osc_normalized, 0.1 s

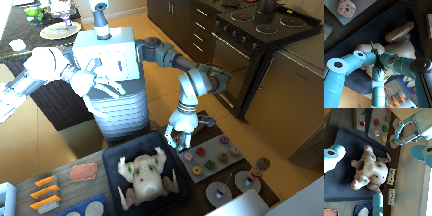R 397 42 281, 28 74 -62, 89 4 45, 100, tips 0 -58 147, 50 29 147, -50 29 147. L 545 248 167, 23 -19 -95, 94 28 17, 9, tips 0 12 146, 11 -6 146, -11 -6 146. Base. Camera 883 160 739, -67 7 -74, 15 99 -4

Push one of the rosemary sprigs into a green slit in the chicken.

[0.000, 0.000, 0.000, 0.000, 0.000, 0.000, -0.41, 0.000, 0.000, 0.000, 0.000, 0.000, 0.000, 0.000, 0.000, 0.000, 0.040, -0.143, 0.030, 0.007, -0.004, -0.037, 1.00, 0.000, 0.000, 0.000, 0.000, 0.000, 0.000, 0.000, 0.000, 0.000, 0.000, 0.000, 0.000]
